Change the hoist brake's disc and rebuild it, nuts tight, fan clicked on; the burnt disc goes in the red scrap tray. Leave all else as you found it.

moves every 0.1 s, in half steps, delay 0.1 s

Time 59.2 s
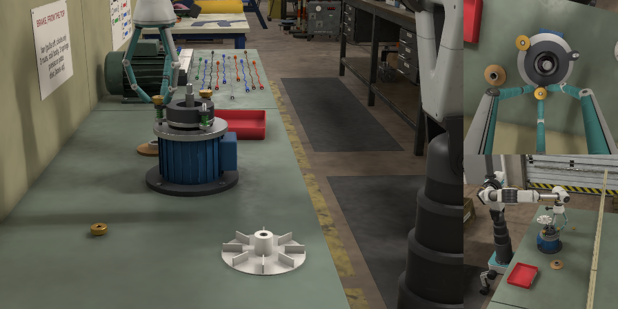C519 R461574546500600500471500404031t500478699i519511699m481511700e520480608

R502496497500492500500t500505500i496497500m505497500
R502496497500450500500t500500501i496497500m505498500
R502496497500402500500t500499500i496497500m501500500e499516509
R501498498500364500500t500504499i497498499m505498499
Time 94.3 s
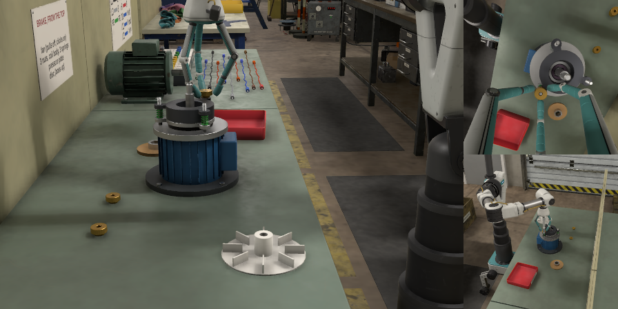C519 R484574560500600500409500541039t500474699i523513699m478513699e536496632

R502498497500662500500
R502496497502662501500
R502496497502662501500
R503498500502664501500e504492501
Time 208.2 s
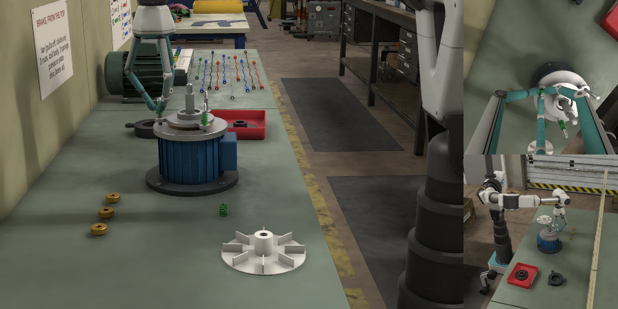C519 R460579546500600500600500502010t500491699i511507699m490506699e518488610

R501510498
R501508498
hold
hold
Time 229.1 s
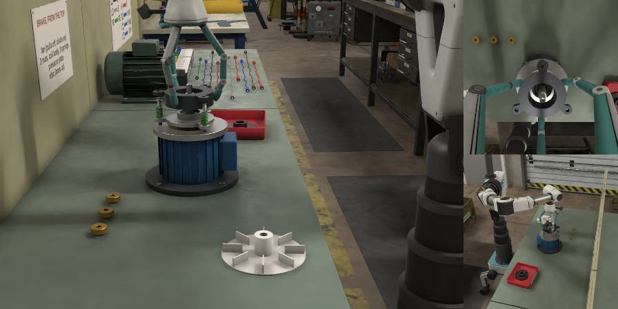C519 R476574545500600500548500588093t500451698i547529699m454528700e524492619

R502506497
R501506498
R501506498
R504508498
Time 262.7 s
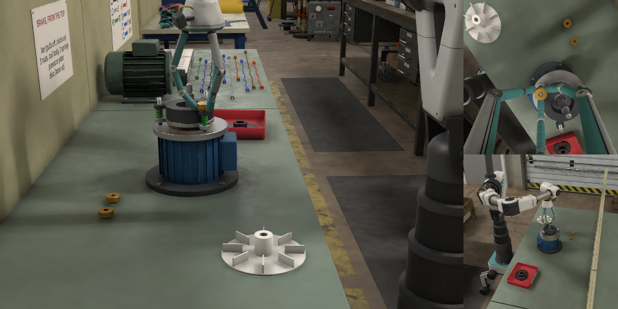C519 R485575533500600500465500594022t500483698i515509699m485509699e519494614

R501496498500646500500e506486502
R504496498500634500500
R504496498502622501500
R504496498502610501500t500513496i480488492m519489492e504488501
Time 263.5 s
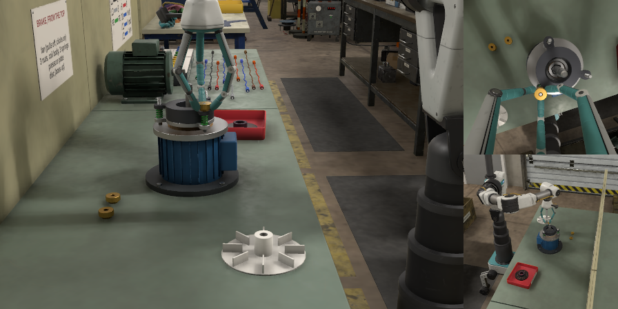C519 R485575533500600500584500555022t500482699i515508699m485509699e520490613

R501496498500570500500
R502496497500564500500t500516495i475489491m520485491
R501496498502558501500t500518494i472490489m521482490
R502496497502552501500t500520493i469489487m524480488
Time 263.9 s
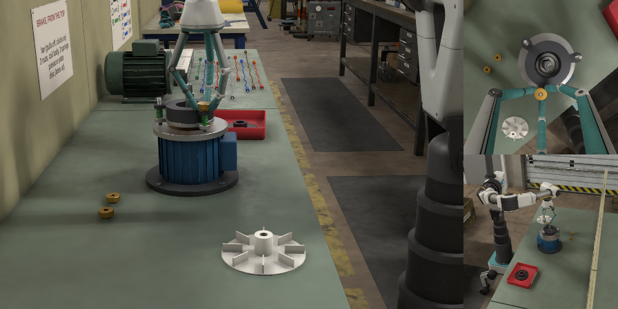C519 R485575533500600500598500519022t500483699i516506699m487511699e520488613

R502496497502548501500i468489487
R501496498500544500500m523479488
R501496498500540500500i468490487m523478488
R501496498499530502500
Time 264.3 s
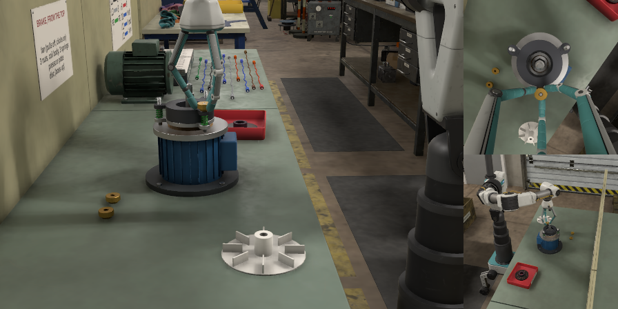C519 R485575533500600500600500493022t500483698i516506699m487511699e520487612

R502496497499522502500
R502496497500514500500i467491487m522477488
R502496497500512500500
R502496497500510500500
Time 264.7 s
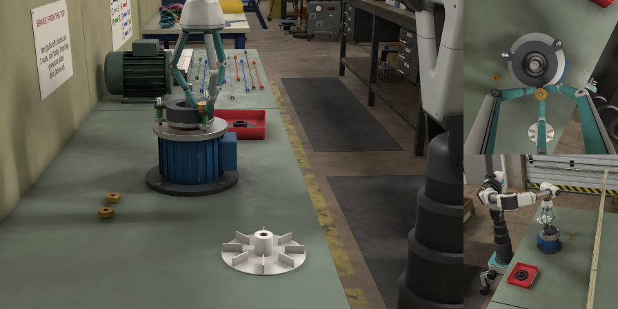C519 R485575533500600500598500481022t500483698i516507699m486511699e520487613

R502496497500510500500i467492487m522477487
R501496498500510500500
R501496498500510500500
R502496497500510500500
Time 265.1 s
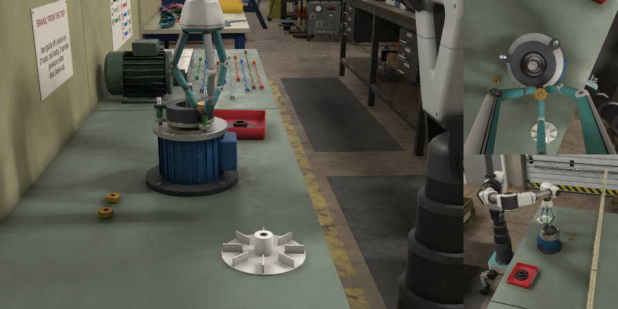C519 R485575533500600500597500476022t500483698i515508699m485509699e520487613

R502496497500510500500
R502496497500510500500
R502496497502510501500
R502496497502510501500
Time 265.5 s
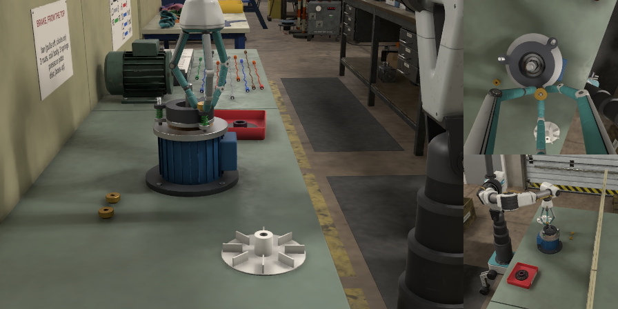C519 R485575533500600500596500471022t500483698i515508699m485509699e520487612

R502496497500510500500
R501496498500510500500
R501496498500510500500e505496506
R501496498499510502500e507494505
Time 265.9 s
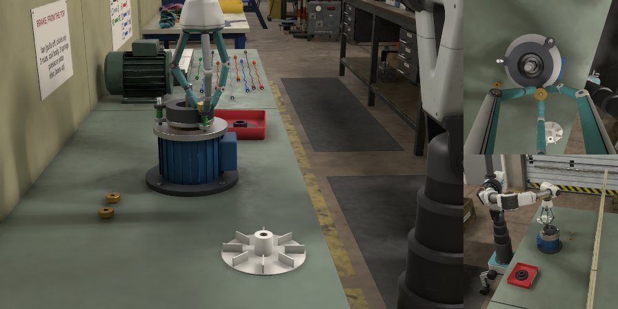C519 R485575533500600500594500467022t500483698i515508699m485509699e520486612

R502496497500510500500
R502496497500514500500
R502496497500518500500
R501496498500518500500
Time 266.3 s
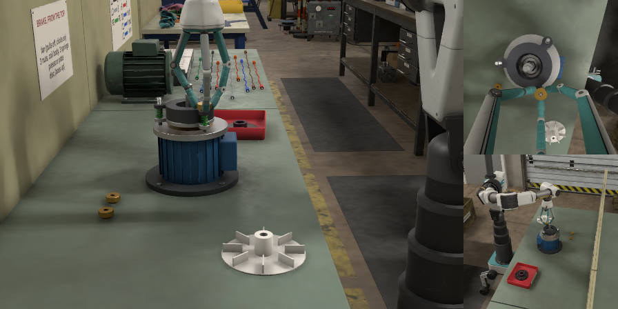C519 R485575533500600500592500461022t500483698i515508699m485509699e520485612

R501496498499516502500
R501496498500512500500
R502496497502510501500t501519493i467491486m523477487
R502496497502510501500
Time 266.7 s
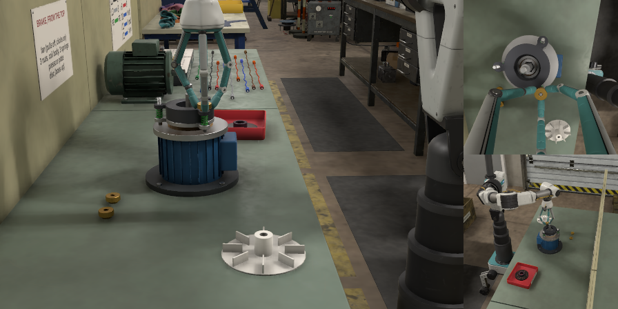C519 R485575533500600500589500454022t500483698i515508699m485509699e520485612

R502496497500510500500
R501496498500510500500
R501496498500510500500
R501496498500510500500
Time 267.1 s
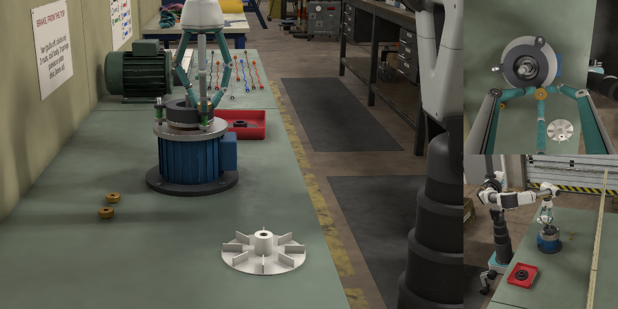C519 R485575533500600500587500450021t500483698i515508699m486509699e520485612

R502496497500510500500t501519494i466492487
R501496498499510502500
R501496498499510502500
R502496497502510501500
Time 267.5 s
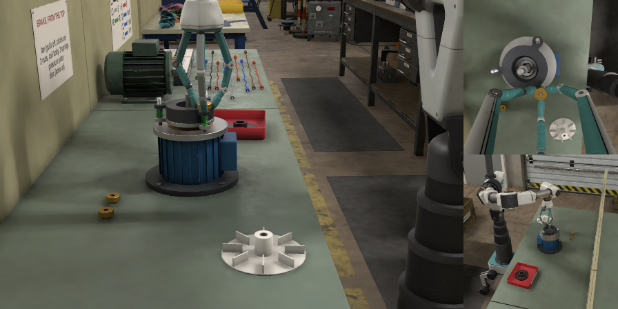C519 R485575533500600500584500446022t500483698i515508699m485509699e521485612

R502496497502510501500
R502496497500510500500
R501496498500510500500
R501496498500510500500t501519493m522476487
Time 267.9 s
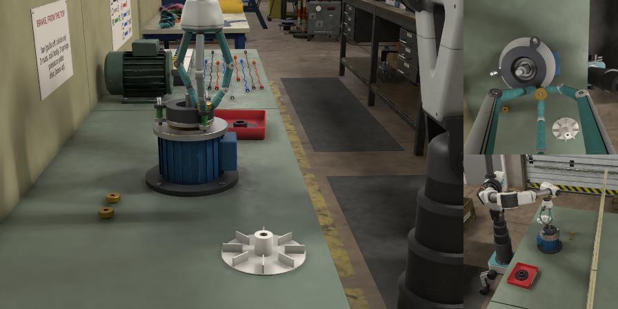C519 R485575533500600500581500442021t500483698i515508699m486509699e521485612

R501496498500510500500
R501496498500514500500
R501496498500520500500
R501496498500524500500
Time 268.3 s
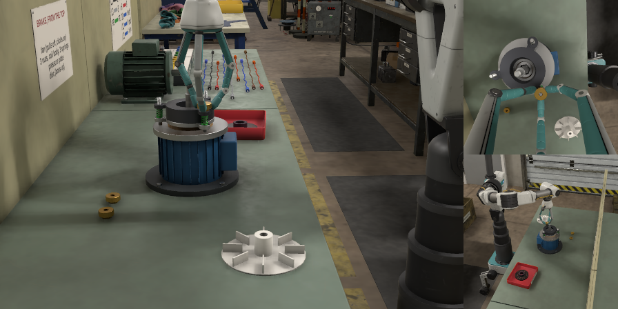C519 R485575533500600500578500437021t500483698i515509699m485509699e521484612

R502496497502526501500
R502496497502526501500
R502496497499526502500
R501496498499526502500
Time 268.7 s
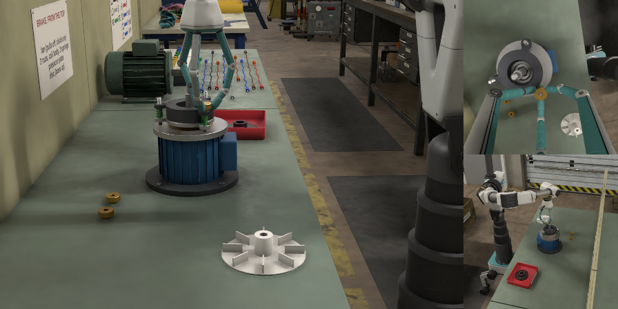C519 R485575533500600500569500428021t500483698i515509699m485509699e521484611

R501496498500528500500
R501496498500528500500
R502496497500526500500
R501496498500526500500
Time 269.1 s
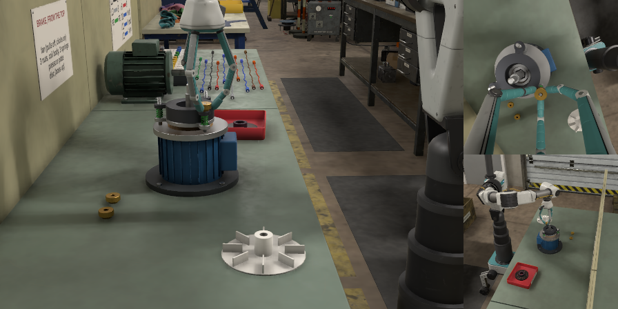C519 R485575533500600500558500418021t500483698i514509699m485509699e521484612

R501496498500526500500e504492501
R501496498500522500500
R502498497500494500500
hold
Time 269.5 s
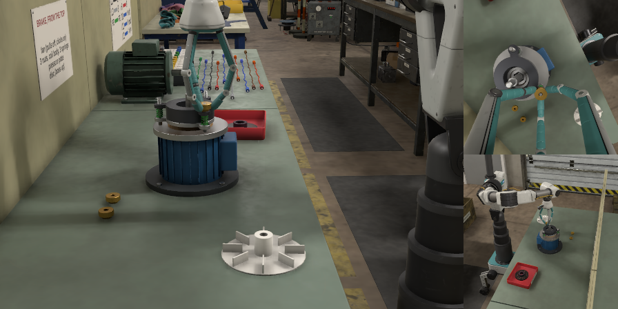C519 R485575533500600500548500412021t500483698i514509699m485509699e521482611

hold
Rt501518494i468490487m524478487
hold
Rt501511497i480494493m515487493
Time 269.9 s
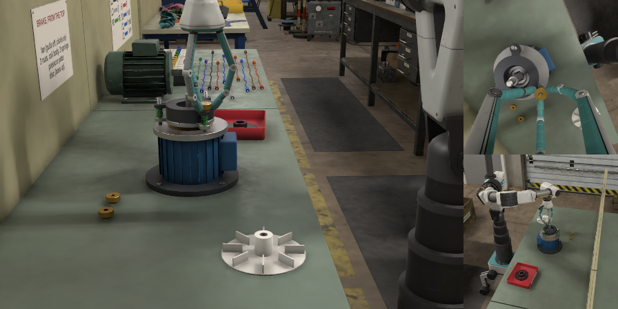C519 R485575533500600500554499416022t500483698i514509699m485508699e521483611

Rt500502499i496499499m502498499
R501496498500484500500t500499500i500501500m499500500
R501496498500446500500t500499500i501501500m499500500
R501496498500404500500t500499500i501501500m498500500
R501496498502376501500t500498500i501501500m498501500
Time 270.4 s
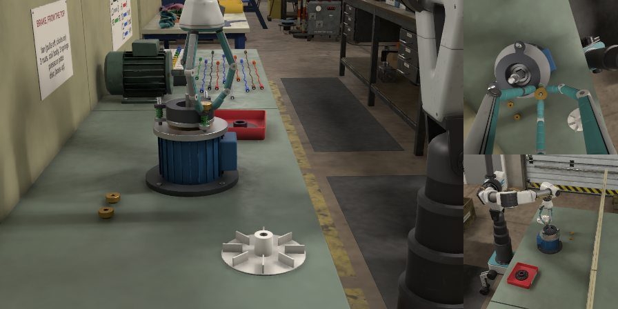C519 R485575533501600500571499430027t500480699i517511700m483509699e521484612

R501496498502380501500t500492500i508504499m494504500
R503498500502418501500m494504500
R504498498500456500500t500495501i506502500m495503500
Rm498502500
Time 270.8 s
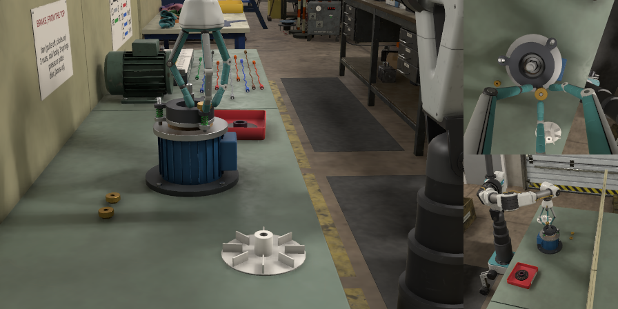C519 R485575533500600500597500475042t500472699i524514699m476513699e520487612

hold
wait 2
Rt500502500i498499500m501499500
Rt500505500i495498500m504498500
Rt500505500i495498500
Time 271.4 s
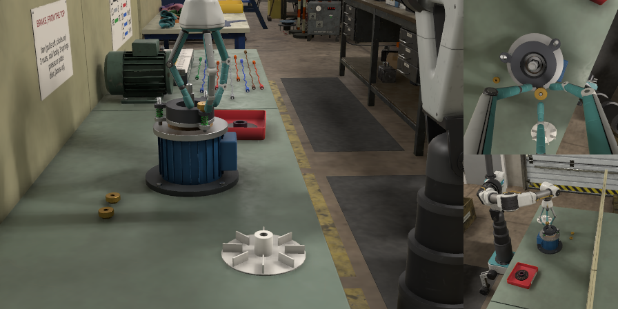C519 R485575533500600500597500477041t500473700i524514700m476514699e520487613

Rt500505500i496497500m504498500
Rt500505500i496497500m504498500
R501498498500502500500t500505500i496497500m504498500
R501498498500508500500t500505500i495498500m504498500
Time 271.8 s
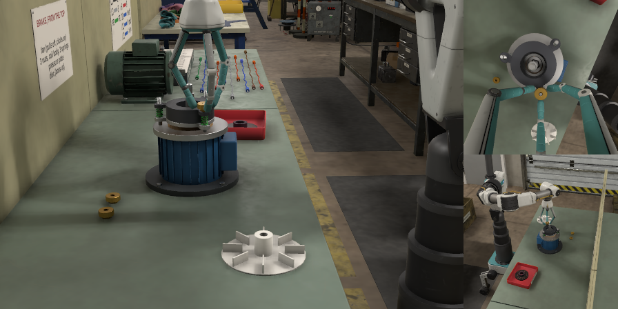C519 R485575533500600500597500477028t500480700i518510700m482511699e520487613

R501498498500516500500t500501500i495498500m504498500
R502498497500522500500t500502499i498499499m501499500
R502498497500524500500t500510496i489493495m510493496
R502498497500526500500t500518494i478488491m520487492
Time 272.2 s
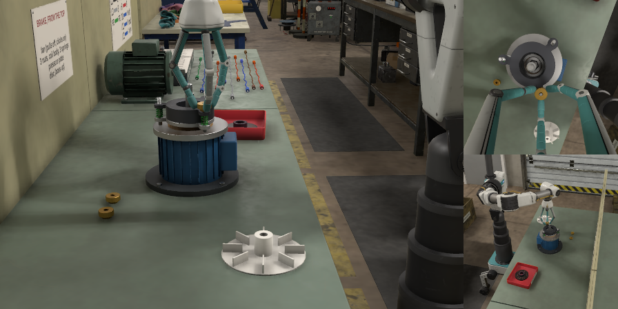C519 R485575533500600500595500469025t500482700i517509700m484510700e520487613

R504498498500526500500t500523491i471485487m526483488
R504496498502526501500t500522492
R504496498502524501500i470488487m524482488e505492503
R504496498500524500500i470489488m524481488
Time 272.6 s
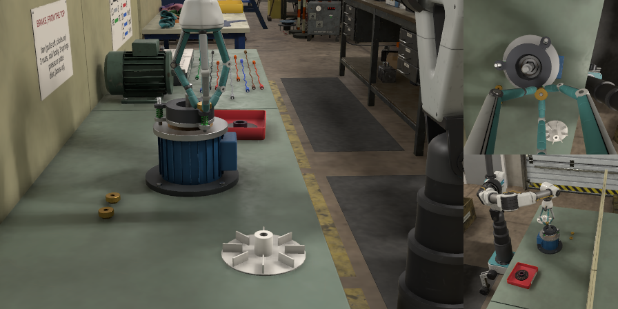C519 R485575533500600500590500456022t500484699i516506699m486511699e520487612

R504496498500526500500m523480488
R504496498500526500500
R504496498500526500500i468492488
R504496498500526500500
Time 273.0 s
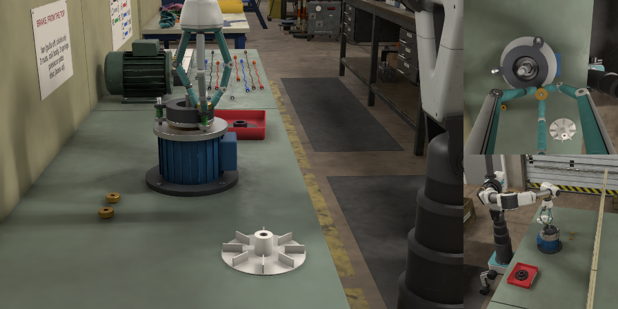C519 R485575533500600500583500444021t500484699i517505699m487511698e520486612

R504496498500526500500i467494488m521478489
R504496498500522500500
R504496498500516500500i466496488m520476489
R504496498500512500500
